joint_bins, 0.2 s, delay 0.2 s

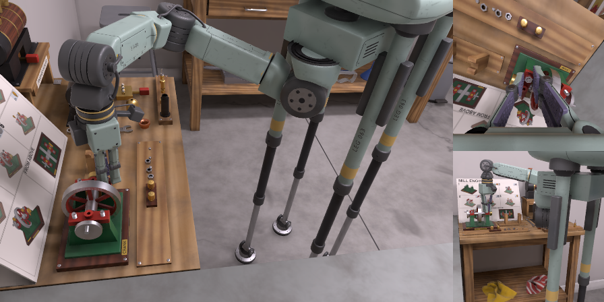R joints 61 104 -78 95 -74 100 -133, 726 -104 115, 0 0 -100, 18 98 0, 17. Torso joints 591. Base. Camera 955 425 666, -56 -51 -65, -73 68 9

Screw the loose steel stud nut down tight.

128 127 129 128 127 129 113 21 128 128 128 128
